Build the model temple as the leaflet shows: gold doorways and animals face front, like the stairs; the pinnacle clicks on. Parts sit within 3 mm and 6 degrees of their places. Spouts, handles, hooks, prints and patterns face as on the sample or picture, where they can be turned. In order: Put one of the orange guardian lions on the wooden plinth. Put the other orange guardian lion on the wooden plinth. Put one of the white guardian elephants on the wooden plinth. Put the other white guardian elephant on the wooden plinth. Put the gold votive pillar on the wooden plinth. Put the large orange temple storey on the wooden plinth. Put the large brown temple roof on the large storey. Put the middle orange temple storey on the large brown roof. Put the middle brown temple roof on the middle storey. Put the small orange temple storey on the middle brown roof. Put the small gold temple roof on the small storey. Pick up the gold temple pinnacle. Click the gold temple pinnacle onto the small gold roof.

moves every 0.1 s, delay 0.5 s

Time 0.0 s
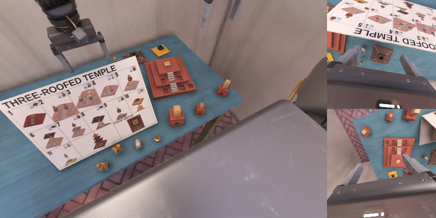C558 R545566377500600500411500454110e588487332 L437585346500600500411500454110e413508289

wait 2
R501499500
R504498500500499501500
R507497500501499502500
R509497500501498503500
R512496500501498503500
R514495500502497504500e516500490
R515495500502496505500e519500487
R517495499502496505500
R519496498502495506500
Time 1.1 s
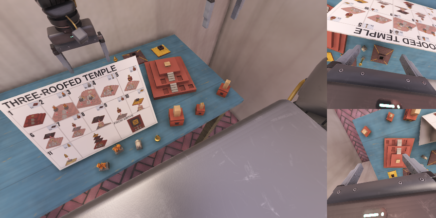C558 R547565377498600501412499453110e592488330 L437585346500600500411500454110e413508289

R520497498503494507500e528509485
R520498498503493508500e529510483
R519499497504492508500e529513483
R517501496504491509500e531518483
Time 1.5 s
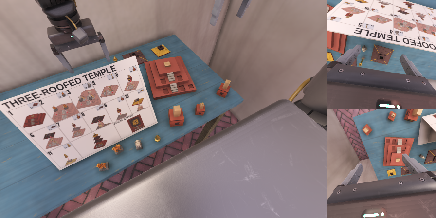C558 R553563377492600503414494449110e600489326 L437585346500600500411500454110e413508289

R516503495505490510500e532521483
R513505495505488511500e532525484
R509507494506487512500e531529486
R505509494507486513500e529533487
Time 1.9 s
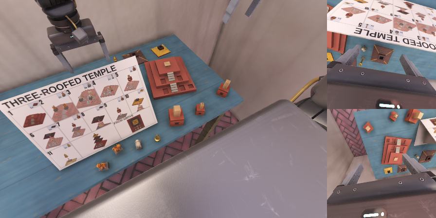C558 R561562376481598505420488441110e611493319 L437585346500600500411500454110e413508289

R500511495508484514500e527537489
R493512495509483514500e523540493
R487511495511481514500e519543498
R480510495513480515500e515546501
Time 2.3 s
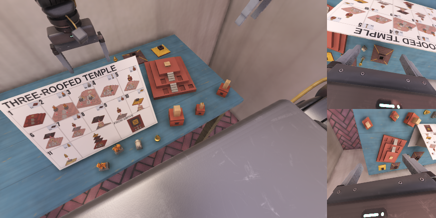C558 R567563374465593508433481428110e625504313 L437585346500600500411500454110e413508289

R473510495514478515500e510546506
R465508495514478516500e504547512
R457505495516476517500e499548518
R450501494518475517500e492546523
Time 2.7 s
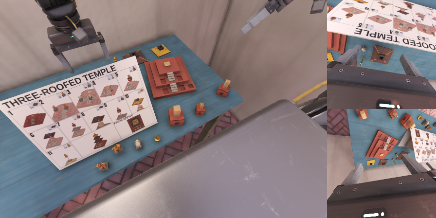C558 R566568372445583508456480413110e635520310 L437585346500600500411500454110e413508289

R445497492519475517500e486541526
R440492488521474517500e480537531
R436485484523473517500e474528535
R434480478524472517500e468522537
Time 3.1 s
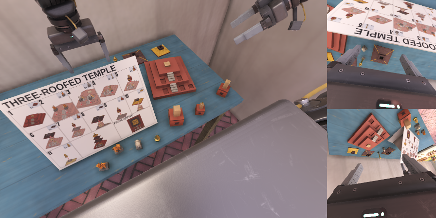C558 R553572370426567503490493401110e637540314 L437585346500600500411500454110e413508289

R434476473525472516500e462515540
R435474467526472516500e459507539
R438472462527471516500e455498538
R441471456528471516500e453489536
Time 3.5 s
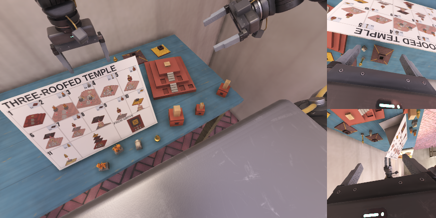C558 R530570366413548489525524406110e628556327 L437585346500600500411500454110e413508289

R446472451528471515500e450482533
R451474447528472514500e450473529
R457477444529472513500e450465525
R463482443529472512500e450457518
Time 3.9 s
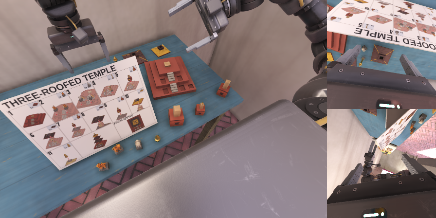C558 R503560354412535467548562438110e611559344 L437585346500600500411500454110e413508289

R469487442528471511500e449452512
R475493444527472509500e452450506
R481499446527473508500e454447499
R486504450527474507500e457445493
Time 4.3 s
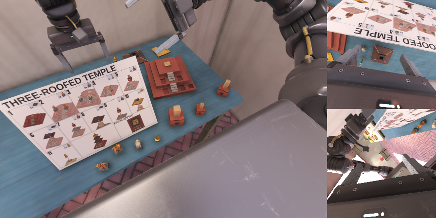C558 R481549333424536446548587491110e590548356 L437585346500600500411500454110e413508289

R490508455526475506500e461444486
R494513460525476505500e464445480
R497516467524477503500e467447476
R501518474522478501500e470449471
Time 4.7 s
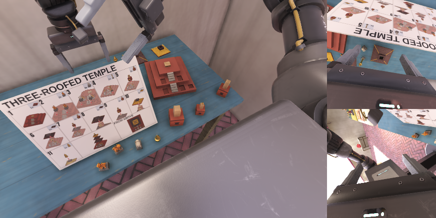C558 R468544309443550435527586543110e569527359 L437585346500600500411500454110e413508289

R503519480521479500500e472451467
R504520486521481499500e475455465
R506519491520482499500e478459463
R507519496518484498500e481463462
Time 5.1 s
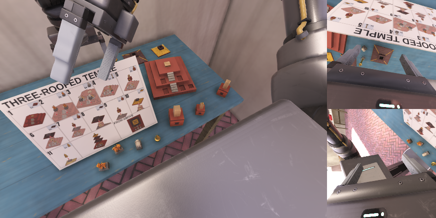C558 R465549291461570441498564577110e554504352 L437585346500600500411500454110e413508289

R508517500517485497500e483466461
R508515503516487497500e485471462
R508513506514488497500e487475462
R508511508513489496500e489479464
